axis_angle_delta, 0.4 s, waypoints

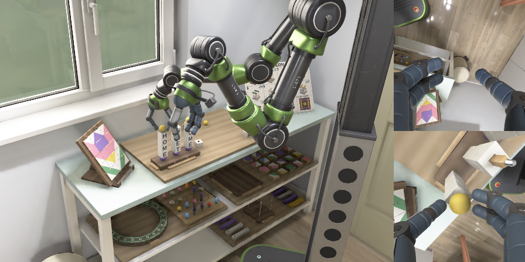R 628 -47 211, -12 -2 -99, -98 -17 12, 33, tips 0 -26 145, 12 25 147, -12 25 146. L 386 450 498, 6 4 -100, 39 92 6, 43, tips 0 30 146, 12 -30 146, -12 -29 146. Base. Camera 104 1421 1075, 21 -84 -49, -96 -26 3

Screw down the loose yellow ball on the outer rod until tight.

right position: 0.0 0.1 0.0; rotation: 0.00 0.01 -1.00 18.8; gripper: 2.1; thumb: 0.0 0.7 0.0; index: 0.0 -0.7 0.0; middle: 0.0 -0.6 0.0
left position: 0.0 0.0 0.0; rotation: 0.92 -0.39 -0.01 0.1; gripper: 4.3; thumb: 0.0 0.0 0.0; index: 0.0 0.0 0.0; middle: 0.0 0.1 0.0
base: 0.0 0.0 0.0
